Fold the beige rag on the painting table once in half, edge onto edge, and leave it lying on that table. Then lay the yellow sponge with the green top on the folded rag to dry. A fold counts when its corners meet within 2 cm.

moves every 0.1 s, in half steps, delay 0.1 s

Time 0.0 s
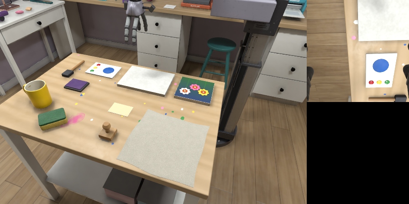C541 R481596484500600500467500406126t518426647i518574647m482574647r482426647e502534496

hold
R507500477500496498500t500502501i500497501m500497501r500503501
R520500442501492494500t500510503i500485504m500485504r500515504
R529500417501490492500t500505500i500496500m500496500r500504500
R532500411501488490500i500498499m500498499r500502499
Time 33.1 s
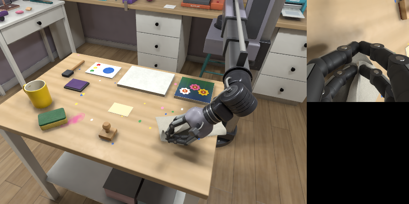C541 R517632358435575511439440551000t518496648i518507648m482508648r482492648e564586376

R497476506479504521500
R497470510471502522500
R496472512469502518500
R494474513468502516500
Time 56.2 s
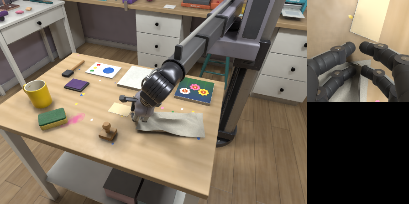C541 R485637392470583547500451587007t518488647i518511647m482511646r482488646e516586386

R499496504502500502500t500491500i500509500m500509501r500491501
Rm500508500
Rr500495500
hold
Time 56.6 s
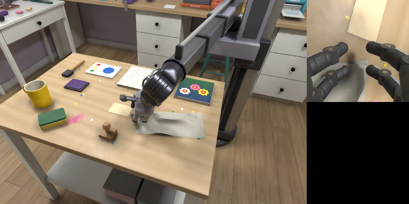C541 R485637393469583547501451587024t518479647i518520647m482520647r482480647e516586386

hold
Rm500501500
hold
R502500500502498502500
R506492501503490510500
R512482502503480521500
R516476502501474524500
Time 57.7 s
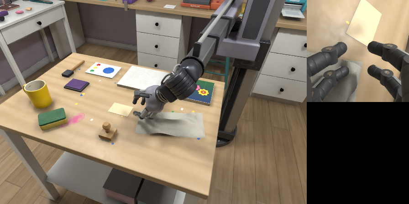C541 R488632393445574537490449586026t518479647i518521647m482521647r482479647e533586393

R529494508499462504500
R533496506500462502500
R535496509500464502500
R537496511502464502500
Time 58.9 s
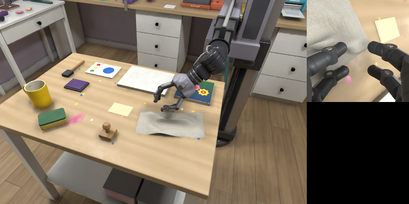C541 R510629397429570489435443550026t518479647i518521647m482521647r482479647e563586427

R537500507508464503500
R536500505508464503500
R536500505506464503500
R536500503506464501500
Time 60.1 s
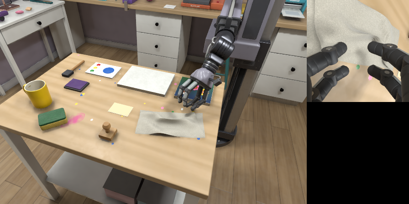C541 R535630397451572451425436482026t518479647i518521647m482521647r482479647e574586451

R533510496510462499500
R529510496510464499500
R525514497510464501500
R519514496510466499500
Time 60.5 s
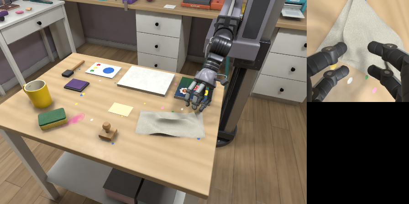C541 R543632396465576445433439458026t518479647i518521647m482521647r482479647e573586453

R512516498512466500500
R505518495517468496500
R501522492519472494500
R499516492515482496500
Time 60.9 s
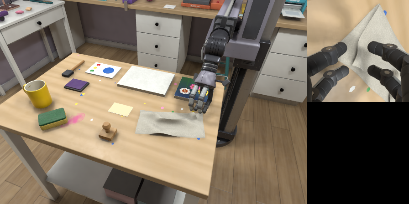C541 R546636396478581445445444439026t518479647i518521647m482521647r482479647e569586452

hold
hold
hold
hold
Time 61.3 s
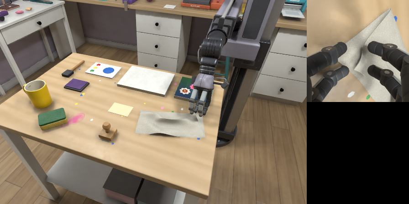C541 R546638395484585449449449431026t518479647i518521647m482521647r482479647e566586449

hold
R495500495
R491498491498500502500t500502500i500498500m500498500r500502500
R491496489t500505498i500494498m500495498r500506498
R495496491496500501500t500503500i500497500m500498500r500503500
R495498491t500502499i500497499m500498499r500502499
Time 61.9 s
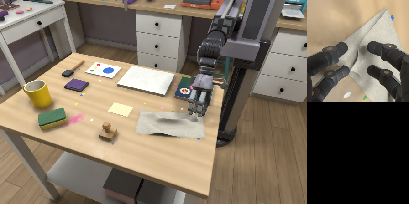C541 R545637393484584448450448431022t518481647i518519647m482520646r482481646e565586448

R495502493500500500500t500504499i500494498m500494498r500506498
R495504493502500500500t500503500i500497500m500497500r500503500
R497504496504500499500t500503501i500497501m500498501r500503501
R499504496506500499500t500502501i500498502m500499502r500501502
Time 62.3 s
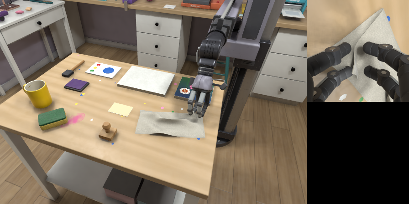C541 R544638392483584448450447432013t518485645i518514645m482515645r482486645e564586447

R499506496t500503501m500497501r500502501
R498504498502500498500t500502499i500498499m500498499r500502499
Rt500506498i500492497m500492497r500508497
Rt500505500i500495500m500496500r500505500
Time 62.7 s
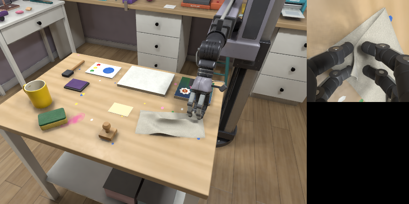C541 R543639391484585450449450430008t518488647i518512647m482513646r482487647e563586445

Rt500503501r500503501
Rt500502501i500498501m500499501r500502501
Rt500504500i500495500m500496500r500504500
R502496500498502502500t500505500i500495500m500496500r500505500
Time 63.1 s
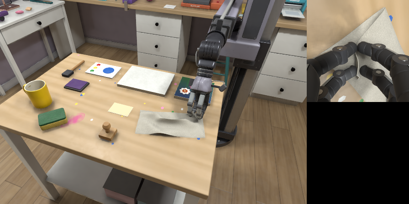C541 R543639391485585450449450430000t518492647i518507647m482509646r482492646e563586445

R506488501489504505500t500505500i500494500m500496500r500505500
R510480501483506506500t500506499i500494499m500494499r500506499
R512476504481506508500t500506499m500493499r500507499
R510482503485506506500m500492499
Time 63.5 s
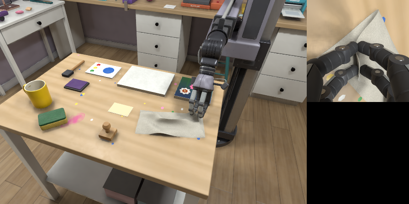C541 R544636391480581444448443436000t518494648i518507649m482509648r482493648e566586448

R506490503t500506497i500491496m500493497r500508497
Rt500511495i500484493m500486493r500514493
Rt500515493i500478489m500480490r500521489
Rt500516492i500476488m500478489r500522488
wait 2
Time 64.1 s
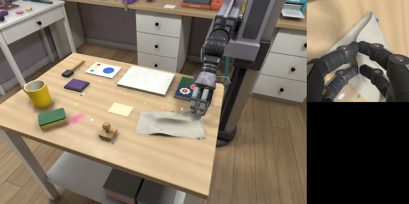C541 R545634392478578441448439440000t518496648i518506649m482509648r482494648e569586451

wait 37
R500498498498500500500
R501486496489504505500
R503472494483508510500
R505464491478510513500
R506462487478512515500
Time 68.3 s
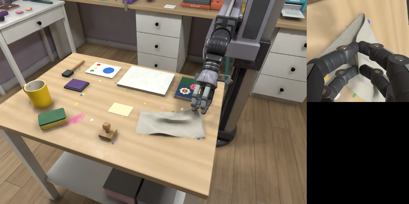C541 R545630390472571436449432447000t518496648i518506649m482509648r482494648e571586453

R507464481480514516500
R507466477484516514500
R506478483491510509500
R503492494496504503500
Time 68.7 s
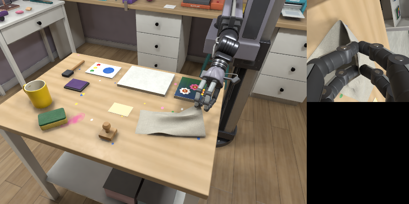C541 R546622386459559431452421461000t518496648i518506649m482509648r482494648e579586453

hold
R500500500
hold
hold
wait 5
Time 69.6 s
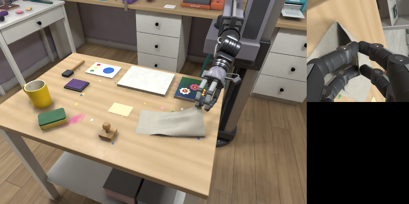C541 R547622386458558431452421462000t518496648i518506649m482509648r482494648e580586453

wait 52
R510514513508504497500
R519526525515506492500
R521534527518506488500
R517538522518506484500
R516540516521506480500
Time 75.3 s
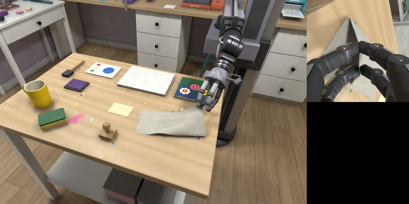C541 R549626390459566437447426457000t518496648i518506649m482509648r482494648e582586453

R513540510521504480500
R509538505521502480500
R506534503519502480500
R504520501512502487500
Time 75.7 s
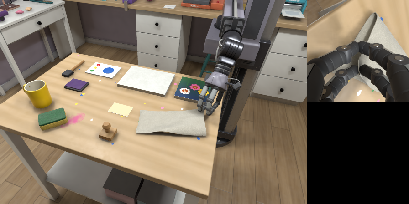C541 R553635393467579449437441449000t518496648i518506649m482509648r482494648e580586448

R502508500
hold
hold
R498500500500500500500
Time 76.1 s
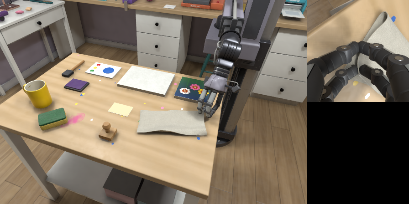C541 R553637393471584453433448447000t518496648i518506649m482509648r482494648e578586446

hold
R500500500
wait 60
R502506502504500497500t500513494i500480491m500482492r500518491
R503510506509498495500i500480490m500481491
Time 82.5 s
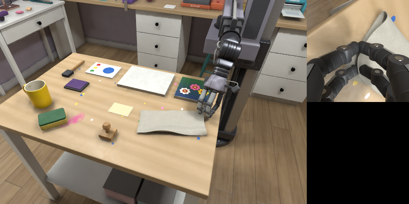C541 R553638393471584454433448447000t518496648i518506649m482509648r482494648e578586446

R503508504t500508495i500486492m500486493r500513493
R502500502500500498500t500504497i500492495m500491496r500507496
R502498502498500500500t500495498i500503498m500501498r500497498
R500496502498500502500t500499499i500500498m500497498r500501498
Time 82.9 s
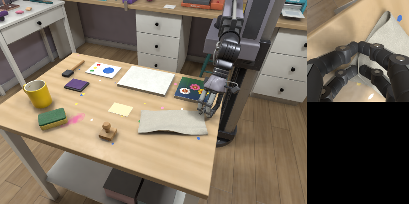C541 R554639394474586456432451445000t518495647i518506648m482509648r482493648e578586445

R500496502498500502500t500495499i500505499m500502498r500496498
R502496502498500502500t500497500i500503500m500501499r500497499
R503496504498500502500t500492500i500508500m500508499r500491499
R507496505498500502500t500497500i500503500m500504500r500496500
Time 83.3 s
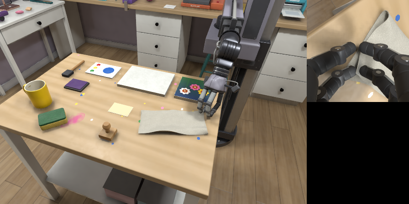C541 R554638395473585454433449446004t518490646i518510647m482510646r482490646e578586446

R511496509498500502500t500493500i500507500m500508501r500493501
R515496510498500502500t500491500i500509500m500509501r500492501
R509496507
R504498502i500506500
